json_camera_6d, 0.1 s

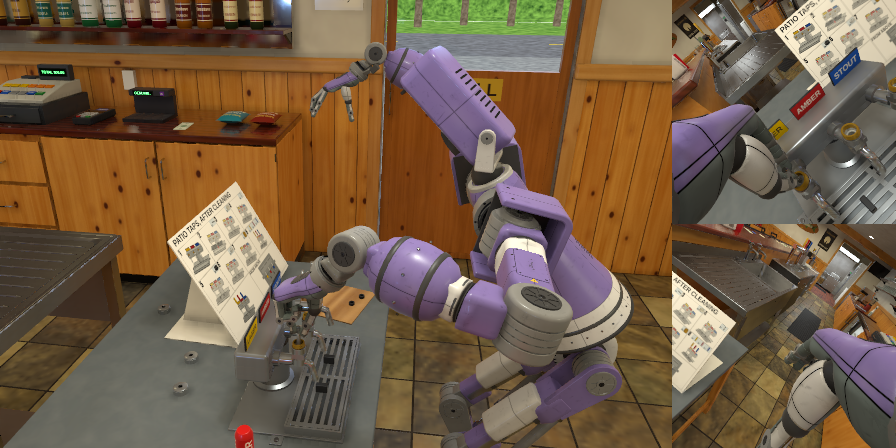R -10 -332 1690, -13 93 34, -99 -12 -4, 96, tips 15 -12 123, 21 106 124, 4 106 125, -13 107 122. L -71 194 1022, -5 91 41, 93 19 -32, 0, tips 16 -36 125, 16 -55 126, 6 -44 68, -10 -41 60. Base. Camera 789, 0 -92 -40
{"right": {"position": [-0.010, -0.332, 1.690], "rotation": [-0.004, 0.345, -0.939, -0.992, -0.122, -0.041], "gripper": 0.096, "thumb": [0.015, -0.012, 0.123], "index": [0.021, 0.106, 0.124], "middle": [0.004, 0.106, 0.125], "ring": [-0.013, 0.107, 0.122]}, "left": {"position": [-0.071, 0.194, 1.022], "rotation": [0.367, -0.363, 0.856, 0.929, 0.189, -0.318], "gripper": 0.000, "thumb": [0.016, -0.036, 0.125], "index": [0.016, -0.055, 0.126], "middle": [0.006, -0.044, 0.068], "ring": [-0.010, -0.041, 0.060]}, "base": [0.000, 0.000, 0.000]}

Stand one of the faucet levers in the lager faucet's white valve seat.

{"right": {"position": [-0.010, -0.332, 1.690], "rotation": [-0.004, 0.345, -0.939, -0.992, -0.122, -0.041], "gripper": 0.096, "thumb": [0.015, -0.012, 0.123], "index": [0.021, 0.106, 0.124], "middle": [0.004, 0.106, 0.125], "ring": [-0.013, 0.107, 0.122]}, "left": {"position": [-0.071, 0.194, 1.022], "rotation": [0.372, -0.362, 0.855, 0.927, 0.190, -0.322], "gripper": 0.000, "thumb": [0.016, -0.035, 0.125], "index": [0.016, -0.056, 0.126], "middle": [0.006, -0.044, 0.069], "ring": [-0.010, -0.042, 0.060]}, "base": [0.000, 0.000, 0.000]}
